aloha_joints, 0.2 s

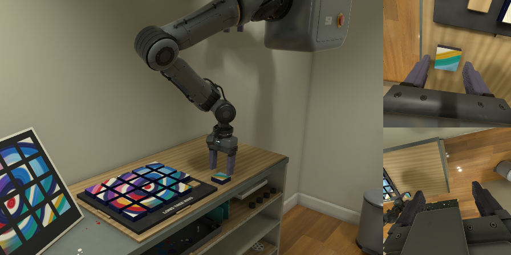R joints 138 33 -116 119 -73 35 172, 407 -157 508, 0 0 -100, 0 -100 0, 94. L joints 49 62 -120 127 -35 -51 41, 137 262 57, 0 0 -100, 100 -1 0, 64. Torso joints 736. Base. Camera -545 1195 577, 63 -71 -31, -75 -66 1
[0.847, 1.088, -2.088, 2.211, -0.603, -0.886, 0.723, 0.68, 2.408, 0.577, -2.031, 2.074, -1.269, 0.615, 3.000, 1.00, 0.736, 0.000, 0.000, 0.000]

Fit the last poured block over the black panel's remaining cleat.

[0.841, 1.082, -2.088, 2.197, -0.589, -0.881, 0.711, 0.68, 2.408, 0.577, -2.031, 2.074, -1.270, 0.615, 3.000, 1.00, 0.736, 0.000, 0.000, 0.000]
